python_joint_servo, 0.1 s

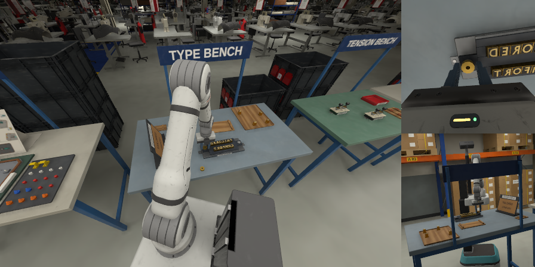R joints 92 36 116 0 28 -26, 41 -471 52, 0 0 -100, -92 -40 0, 34. Torso joints 594. Base. Head -77 46. Camera -58 72 747, 16 -68 -72, -97 -23 0
arm.servo_j([1.612, 0.630, 2.028, 0.007, 0.485, -0.462])
arm.gripper.move(0.034)
torso.move(0.594)
base.move(0.000, 0.000, 0.000)
head.move(-1.337, 0.800)

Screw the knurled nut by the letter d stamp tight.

arm.servo_j([1.612, 0.631, 2.027, 0.005, 0.487, -1.001])
base.move(0.000, 0.000, 0.001)
